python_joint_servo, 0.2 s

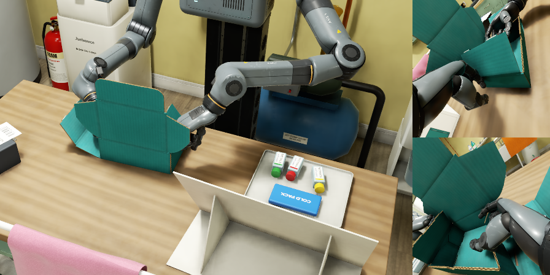R joints -1 14 -1 103 75 -53 24, 555 -119 63, 2 96 -26, 99 -5 -9, 37, tips 18 10 124, 27 84 124, 6 44 73, -13 41 65. L joints 36 52 -52 115 46 -52 14, 555 76 74, 9 1 -100, -65 76 -6, 6, tips 17 -29 122, 25 -60 123, 6 -44 74, -13 -40 66. Torso joints 654. Base. Camera 1553 476 1001, -73 -25 -64, -35 93 3
right.servo_j([-0.014, 0.252, -0.022, 1.806, 1.305, -0.929, 0.410])
right.gripper.move(0.037)
right.move_thumb(0.018, 0.010, 0.124)
right.move_index(0.027, 0.084, 0.124)
right.move_middle(0.006, 0.044, 0.073)
right.move_ring(-0.013, 0.041, 0.065)
left.servo_j([0.622, 0.906, -0.912, 2.000, 0.806, -0.915, 0.247])
left.gripper.move(0.006)
left.move_thumb(0.017, -0.029, 0.122)
left.move_index(0.025, -0.060, 0.123)
left.move_middle(0.006, -0.044, 0.074)
left.move_ring(-0.013, -0.040, 0.066)
torso.move(0.654)
base.move(0.000, 0.000, 0.000)

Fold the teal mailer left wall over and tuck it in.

right.servo_j([-0.007, 0.248, -0.021, 1.776, 1.321, -0.936, 0.405])
right.gripper.move(0.036)
right.move_thumb(0.017, 0.011, 0.123)
right.move_index(0.026, 0.082, 0.125)
right.move_middle(0.006, 0.043, 0.073)
left.servo_j([0.738, 0.882, -0.967, 1.923, 0.985, -0.992, 0.069])
left.gripper.move(0.000)
left.move_thumb(0.020, -0.054, 0.114)
left.move_index(0.023, -0.042, 0.115)
left.move_middle(0.006, -0.044, 0.071)
left.move_ring(-0.013, -0.040, 0.063)
torso.move(0.653)
base.move(0.000, 0.000, -0.001)
